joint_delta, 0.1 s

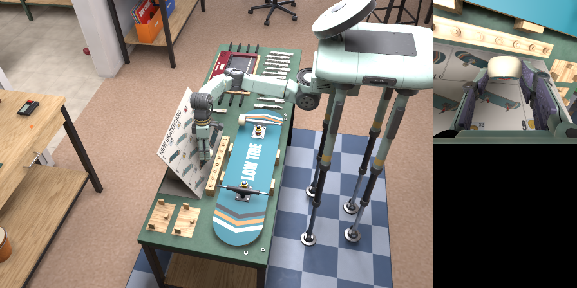R joints 4 96 -68 88 -81 99 -105, 628 391 129, -4 22 -97, -20 95 23, 52. Torso joints 601. Base. Camera 237 1444 1346, 21 -66 -72, -97 -24 -7

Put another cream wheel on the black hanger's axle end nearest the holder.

R499500500500500500500478 B501534500
